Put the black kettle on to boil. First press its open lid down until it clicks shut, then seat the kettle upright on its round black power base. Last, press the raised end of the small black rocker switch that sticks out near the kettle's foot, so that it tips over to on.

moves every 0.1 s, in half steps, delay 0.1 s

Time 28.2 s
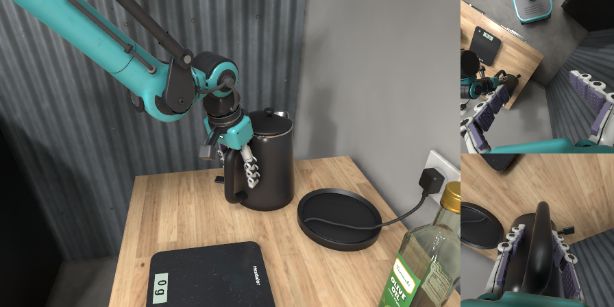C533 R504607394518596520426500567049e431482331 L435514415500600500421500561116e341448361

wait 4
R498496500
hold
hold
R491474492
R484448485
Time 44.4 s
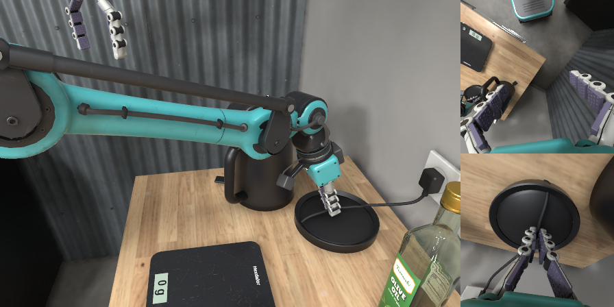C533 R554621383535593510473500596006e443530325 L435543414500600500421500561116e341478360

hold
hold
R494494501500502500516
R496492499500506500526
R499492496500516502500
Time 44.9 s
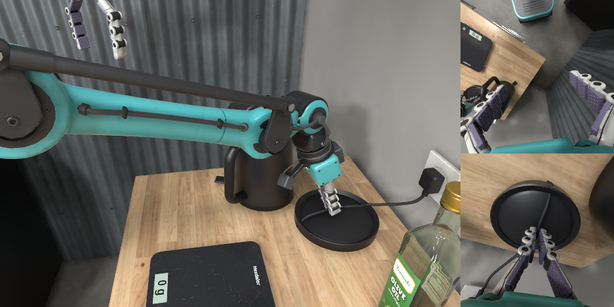C533 R553621383535593510473500596009e443530325 L435543415500600500421500561116e341478361

R502492488500526502535
R505492481500534502500
R508492477500540502512
R508492475500542500500
R506492475500540500526
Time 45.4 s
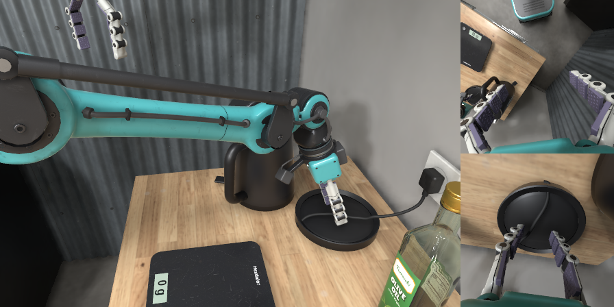C533 R555620380535594501496500600055e444534326 L435543415500600500421500561116e341478360

R507498471500534500500
R508504465500524500540
R509510459500514500500
R508512461
R504508472
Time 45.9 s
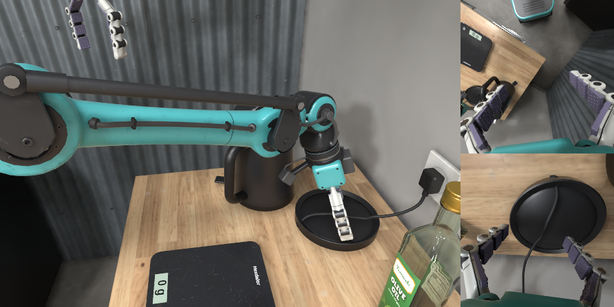C533 R557622373534594496513500599107e445535324 L435543415500600500421500561116e341478360

hold
hold
hold
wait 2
R496506499506500499496
R492516499512500498483
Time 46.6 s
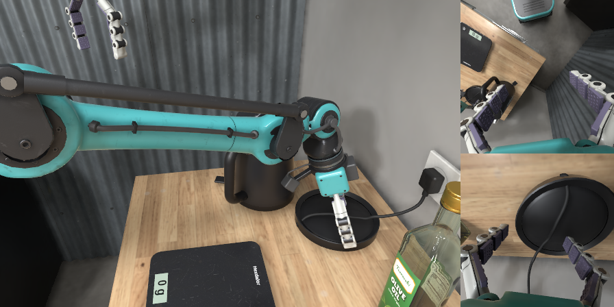C533 R558623371534594496513500599107e446535324 L435543415500600500421500561116e341478360

R491514494512500498500
R489506492508500499475
R490496488
R492494487502500500486
R494492485
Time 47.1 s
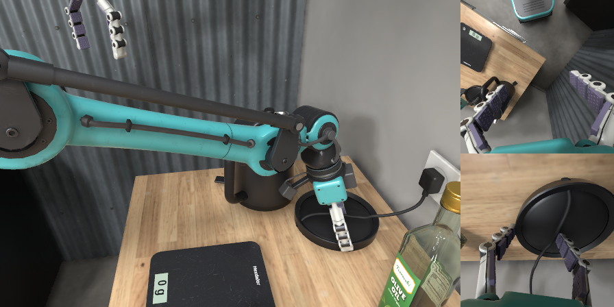C533 R556625370535594502513493599078e445530321 L434543415500600500421500561116e341478361

R494494485500500500484
R495492483
R495494483498500500484
R495494483
R495494483498500500490
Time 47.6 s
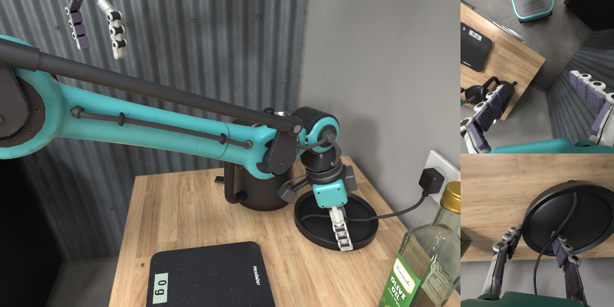C533 R556624367535594503513492599052e445526320 L434543415500600500421500561116e341478361

R495494483498500500486
R495494481498500500490
R495494481498500502483
R493494481498500502490
R493494481498500500490
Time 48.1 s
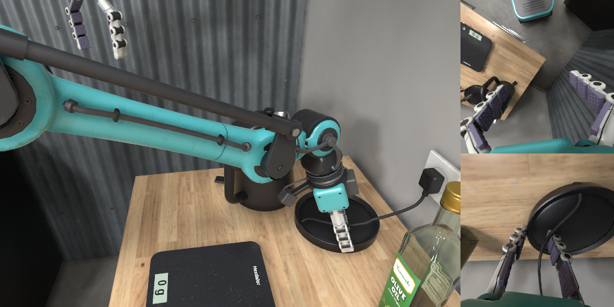C533 R555624364535594502513493599040e445524318 L435543415500600500421500561116e341478360

R493494483500502500490
R494494487500502500478
R495494493
hold
hold
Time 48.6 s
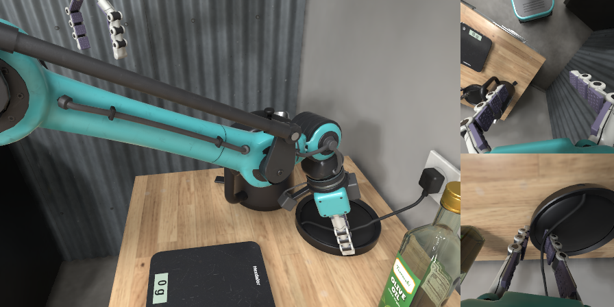C533 R555623361535594502513493599027e445522317 L435543415500600500421500561116e341478360

hold
hold
R494498499500500502500
hold
R494498499
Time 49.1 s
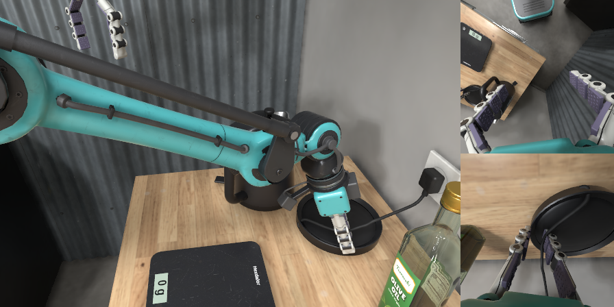C533 R555623361536593502513493599024e444522318 L435543415500600500421500561116e341478360

hold
hold
hold
hold
hold
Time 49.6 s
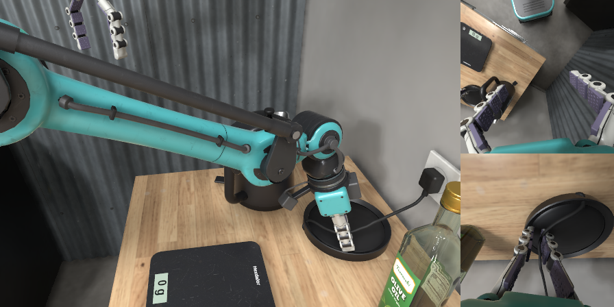C533 R555623361535594502513493599015e445522318 L435543415500600500421500561116e341478360

R496496499500500500500
hold
hold
hold
hold
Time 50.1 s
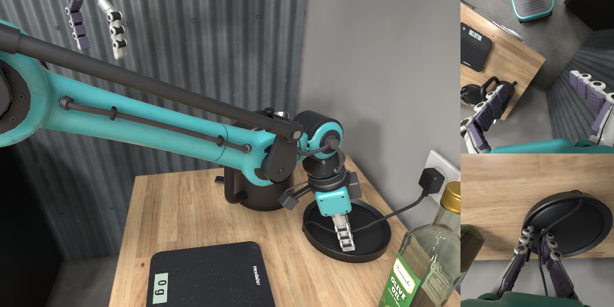C533 R555623361535594502513493599014e445522318 L435543415500600500421500561116e341478360

hold
hold
hold
hold
R497490508498500498521
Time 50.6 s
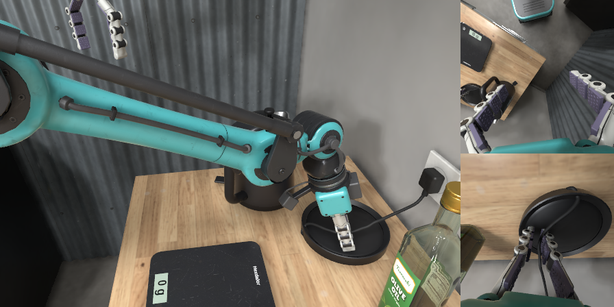C533 R555623361535594502513493599014e445523318 L435543415500600500421500561116e341478360

R502484514496498497540
R506486527495498495540
R510492536495498495540
R513498543493498493540
R517500545493496493540
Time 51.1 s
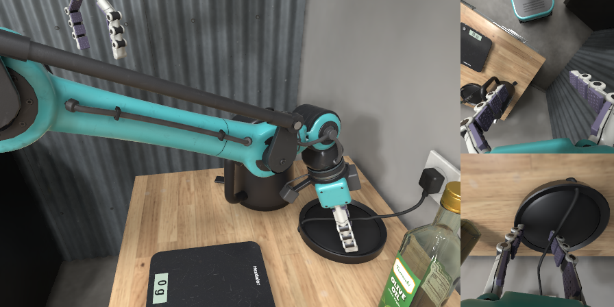C533 R557622366537593499512496599067e445527321 L434543415500600500421500561116e341478360

R517500545493496493533
R516500541493498493500
R507498530
hold
hold
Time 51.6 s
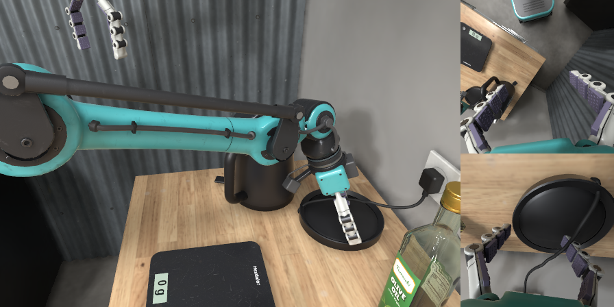C533 R560623373540591496510500599100e445536325 L435543415500600500421500561116e341478360

hold
hold
R498496500
hold
hold
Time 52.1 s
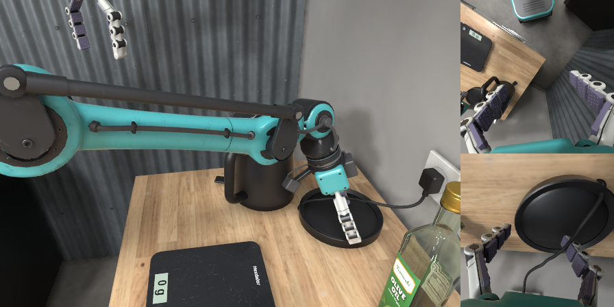C533 R560623374541591496510500599100e445536325 L435543415500600500421500561116e341478360

hold
hold
hold
hold
R495492515499496494489
R493488531500494490485
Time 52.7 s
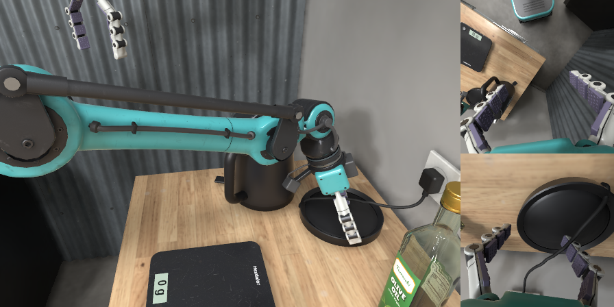C533 R560623374541591496510500599100e445536325 L435543415500600500421500561116e341478360

R492492537500494488500
R493500533500496490500
R495508521
R494514511499498496500
R495516505498496498500
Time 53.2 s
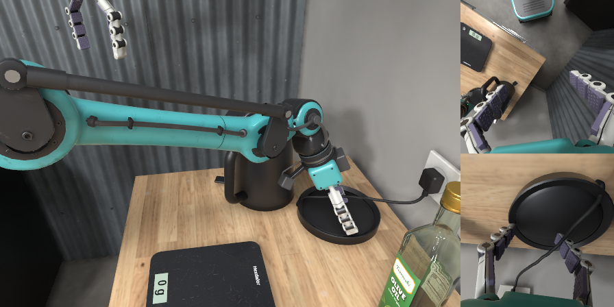C533 R560623379547588497507500600083e443536327 L435543414500600500421500561116e341478360

R493514503500492500500
R491510503500484500500
R491510505500476500500
R491508505502470500500
R491504505502468500500
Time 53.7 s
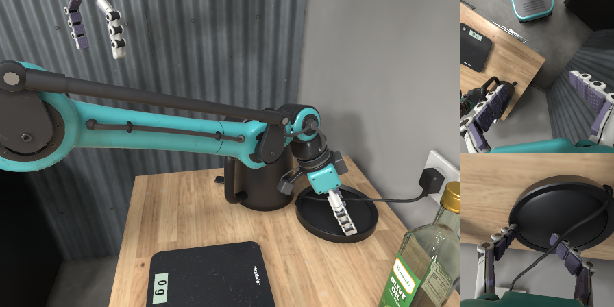C533 R560625379547588500498501600082e444534327 L434543414500600500421500561116e341478361

R489502504502468500500
R489502506502466500500
R487502506500466500500
R487502508500466500500
R485502508500466500500
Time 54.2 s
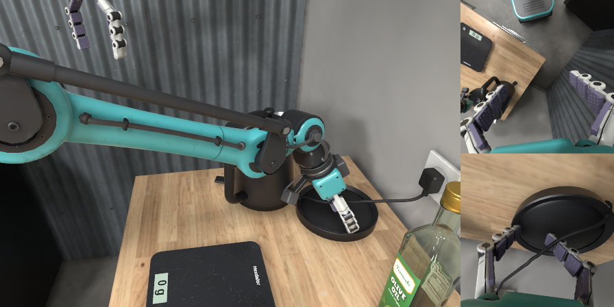C533 R559625379546588511476500597080e444530324 L435543414500600500421500561116e341478361

R485502508500466500500
R483502507500464500500
R482502509502464500500
R482502509502464498500
R482502509502466498500
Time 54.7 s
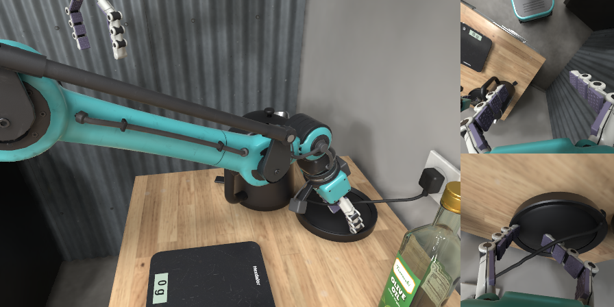C533 R558625380542588521454501589080e445528321 L435543414500600500421500561116e341478361

R480504509502468500500
R480504511502470500500
R482504511502478500500
hold
hold
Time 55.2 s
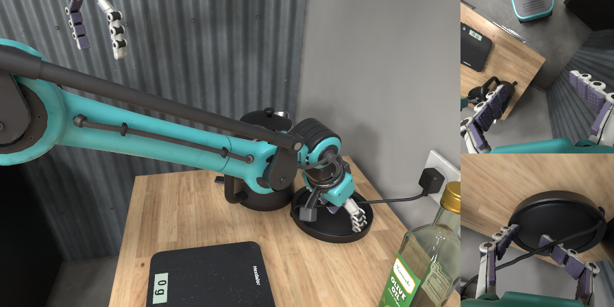C533 R558625380537588528438501579079e446528319 L435543414500600500421500561116e341478361

hold
hold
R491504505502498500500
R496502499
R501494496
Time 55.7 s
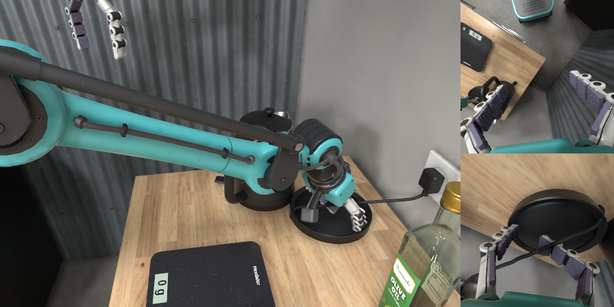C533 R558625380537588529437501578079e446528319 L435543414500600500421500561116e341478361

R501486492
R499470492
R495452493
R491434492
R487426490500502500493
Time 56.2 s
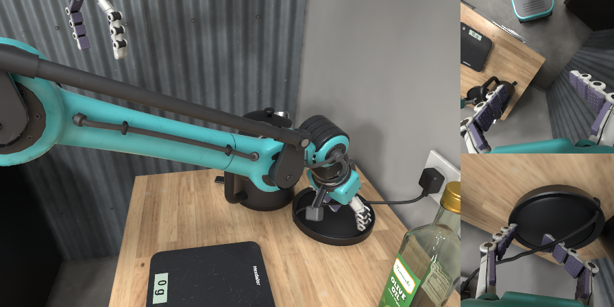C533 R559620379536588530437500577081e446525317 L435543415500600500421500561116e341478360

R486428484502510502500
R483438481505520505486
R483456477509532508500
R486474475511540510491
R486486475511544510500
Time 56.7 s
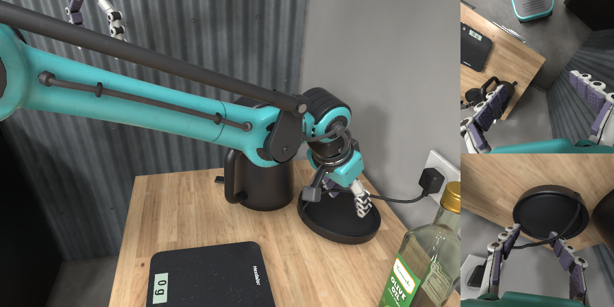C533 R557609375538588528447496585065e442515315 L435543415500600500421500561116e341478360

R488490476510544512492
R486492475512544512500
R486492473512546512491
R488492474513546510500
R488492474511546510492
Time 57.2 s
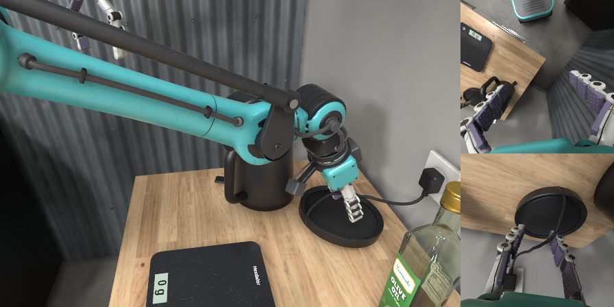C533 R555608370539589523477485596045e441511314 L435543415500600500421500561116e341478361

R488492476511544510500
R488494476510544512494
R489494478511540510500
R491496480509532509500
R494496489505522505500
